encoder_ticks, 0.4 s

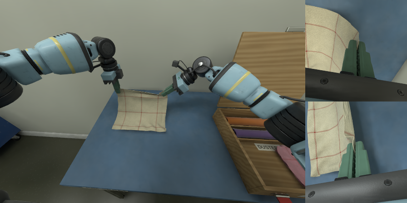R joints 110 22 -73 67 -69 68 -52, 633 -16 127, 1 71 -70, 100 0 2, 2. L joints 132 31 -100 69 103 -88 -53, 629 226 133, 2 -5 -100, 100 0 2, 2. Torso joints 380. Base. Head 5 42. Camera 208 7 449, 74 6 -67, 9 -100 0
3304,2297,1214,2807,1265,2820,1453,2,3549,2402,906,2836,3223,1048,1450,2,380,0,0,2048,2104,2525

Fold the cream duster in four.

3341,2355,1234,2940,1281,2828,1558,0,3617,2446,924,2933,3260,983,1510,0,380,0,0,2048,2103,2525
